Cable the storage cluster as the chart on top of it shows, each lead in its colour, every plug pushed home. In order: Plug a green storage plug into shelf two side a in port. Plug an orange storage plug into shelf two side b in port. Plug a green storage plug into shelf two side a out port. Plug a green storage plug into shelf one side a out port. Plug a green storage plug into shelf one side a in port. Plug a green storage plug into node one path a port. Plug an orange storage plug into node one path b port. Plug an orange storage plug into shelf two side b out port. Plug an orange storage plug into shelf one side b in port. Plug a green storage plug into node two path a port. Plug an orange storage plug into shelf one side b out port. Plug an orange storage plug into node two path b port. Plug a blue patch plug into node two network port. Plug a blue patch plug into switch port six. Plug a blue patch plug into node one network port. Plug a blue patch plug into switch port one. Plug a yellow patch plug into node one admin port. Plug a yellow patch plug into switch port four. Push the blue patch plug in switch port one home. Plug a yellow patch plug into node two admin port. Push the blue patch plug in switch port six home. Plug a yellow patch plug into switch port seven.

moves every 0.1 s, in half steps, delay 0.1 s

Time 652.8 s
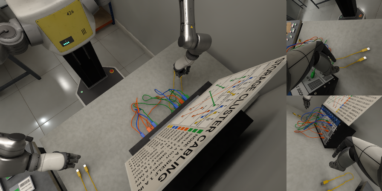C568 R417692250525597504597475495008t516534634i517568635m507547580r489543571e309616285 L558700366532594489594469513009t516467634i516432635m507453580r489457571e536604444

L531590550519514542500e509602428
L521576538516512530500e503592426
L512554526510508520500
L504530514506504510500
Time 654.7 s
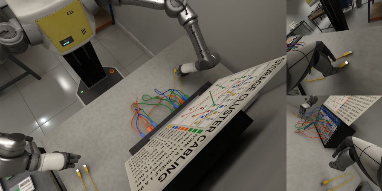C568 R417692250525597504597475495008t516534634i517568635m507547580r489543571e309616285 L564728380500600508600500497013t515470634i517429635m507453580r489457571e537635424

L498534508e487532464
L498516502e492518478
hold
hold
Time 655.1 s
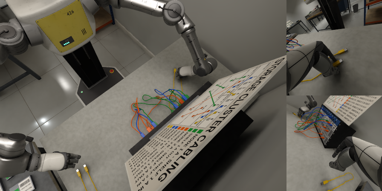C568 R417692250525597504597475495008t516534634i517568635m507547580r489543571e309616285 L564736382501599514600500494014t515471634i517428635m507453580r489457571e535641419

hold
Lt500497500i499502500
Lt501494500i500505500
Li500505500
Lt501495500i501506500
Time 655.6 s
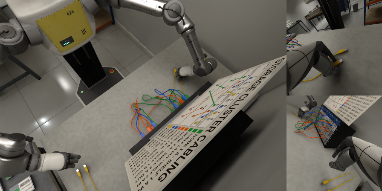C568 R417692250525597504597475495008t516534634i517568635m507547580r489543571e309616285 L564736382501599514600500494012t515469634i516430636m507453580r489457571e535641419

Lt501496500i501506500
Lt501496500i501505500
Lt500496500i500506500
Lt500495499i500506498
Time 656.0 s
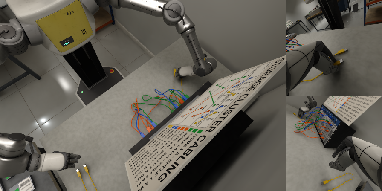C568 R417692250525597504597475495008t516534634i517568635m507547580r489543571e309616285 L564736382501599514600500494004t516464634i517436636m507453580r489457571e535641419

Lt501485495i502516494m500500497r500500497
Lt503476490i505524489
L498498502t503473489i505525488m500500496r500500497
L498486502t503473489i505526488m500500497r500500497
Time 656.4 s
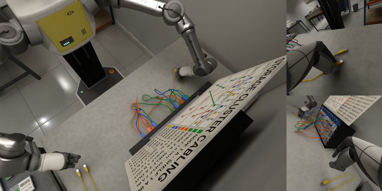C568 R417692250525597504597475495008t516534634i517568635m507547580r489543571e309616285 L564736382501599514600500494001t516462634i517438635m507452577r489457569e535641419

L498472502t503473489m500500497r500500497
L498468502t503473489m500500497r500500497
L498472504t503473489m500500497r500499497
L498484504t503473489m500500497r500499497
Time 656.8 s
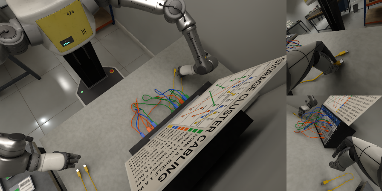C568 R417692250525597504597475495008t516534634i517568635m507547580r489543571e309616285 L564732382501599514600500494001t516462634i518438635m507452574r489457566e536637420

L498494502t503473489m500500497r500499497
Lt503473489m500500497r500499497
Lt503473489m500500497
L498494502t503473489m500500497r500499499
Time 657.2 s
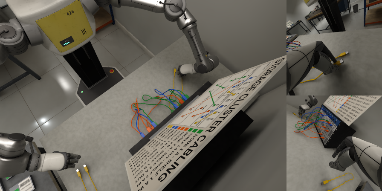C568 R417692250525597504597475495008t516534634i517568635m507547580r489543571e309616285 L564730382501599514600500494001t516462634i518438635m507452570r489455561e536636421

L498478502t503473489m500499498r500498499
L500462506500502500500t503473489
L508464524496510500500t503473489
Re506504496 L521474546492518500500t503473489e504484522
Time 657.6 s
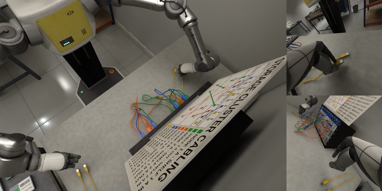C568 R417692250525597504597475495008t516534634i517568635m507547580r489543571e309616285 L564726382501599514600500494001t516462634i518438635m507451568r489453560e537633423

L535488574488530502500t503473489e506490534
L543498589486538504500t503473489e507502540
L539504585488536504500t503473489e505508536
L531502566490528502500t503473489e502506526
